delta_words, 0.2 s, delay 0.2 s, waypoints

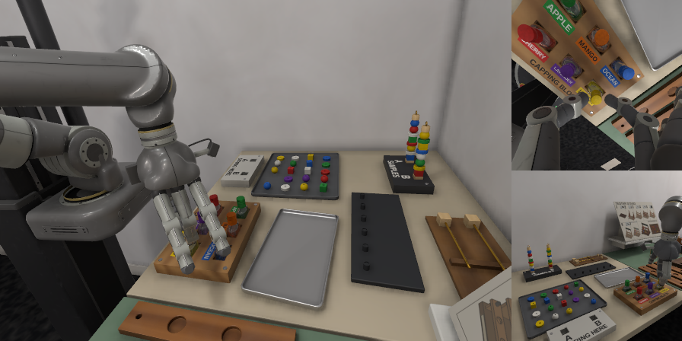R -172 315 432, 4 100 -6, 50 -7 -86, 27, tips 0 -26 176, 30 125 156, 0 24 178, -30 125 157. Base. Camera 391, -5 43 90, 99 11 0

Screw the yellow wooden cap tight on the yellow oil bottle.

R down 1 ccw 2 close 1t500500500i500500500m500499499r500500500 B500500500
